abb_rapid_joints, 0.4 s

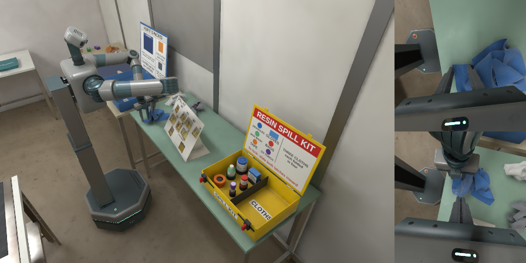R joints 100 43 -121 132 -100 47 -4, 438 -118 1027, -2 34 -94, 100 4 -1, 3. L joints 83 10 -123 115 -113 63 -153, 407 2 876, 0 0 -100, 100 6 0, 42. Torso joints 854. Base. Camera -176 -1662 2094, 43 65 -63, 82 -57 -4
T_ROB_R: MoveAbsJ [99.8,43.2,-121.1,131.8,-99.7,47.3,-4.1], vmax, fine, tool0;
T_ROB_R: g_MoveTo 2.7;
T_ROB_L: MoveAbsJ [83.2,9.5,-123.0,115.3,-112.8,63.2,-153.3], vmax, fine, tool0;
T_ROB_L: g_MoveTo 42.2;
Set_torso [853.7];
Set_base [0.0,0.0,0.0];

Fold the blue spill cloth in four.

T_ROB_R: MoveAbsJ [99.8,43.2,-121.1,131.6,-99.5,47.3,-4.3], vmax, fine, tool0;
T_ROB_R: g_MoveTo 4.7;
T_ROB_L: MoveAbsJ [82.7,9.5,-123.3,114.7,-113.2,63.0,-153.4], vmax, fine, tool0;
Set_base [0.1,-0.2,0.0];
